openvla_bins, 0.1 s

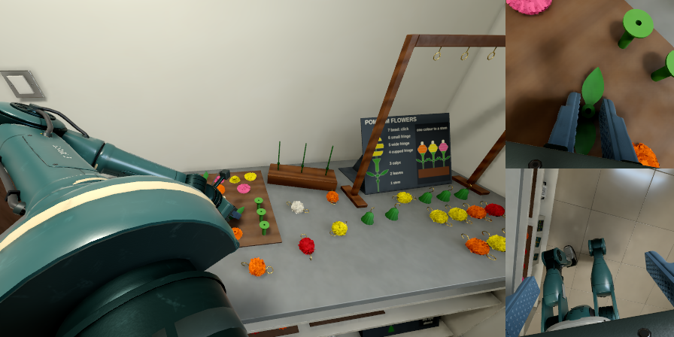R 380 106 61, 0 84 54, 58 44 -69, 110. L -61 152 644, 44 49 76, 67 39 -64, 21. Base. Head 55 32. Camera 497, 0 -84 -54

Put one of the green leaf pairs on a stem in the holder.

128 128 128 128 128 128 255 128 128 128 128 128 128 38 128 128 128 128 128
